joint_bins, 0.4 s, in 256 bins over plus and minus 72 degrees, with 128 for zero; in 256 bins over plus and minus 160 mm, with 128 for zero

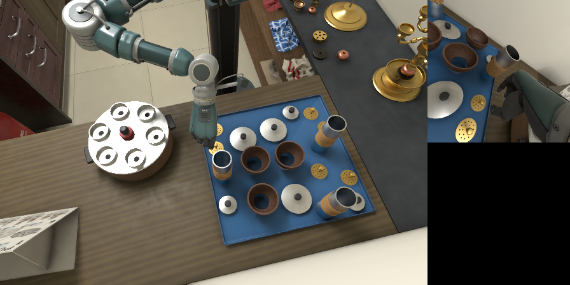R joints 93 73 -105 125 -133 75 -96, 483 -285 98, -3 -2 -100, 92 -40 -1, 21, tips 15 22 124, 15 72 126, 6 44 74, -10 40 66, -22 39 60. Torso joints 654. Base. Camera 825 -373 811, -41 12 -90, 37 93 -5

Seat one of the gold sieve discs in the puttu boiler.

122 126 126 127 121 123 134 56 128 128 128 128 128 128 128 128 128 128 128 128 128 128 128 128 128 128 128
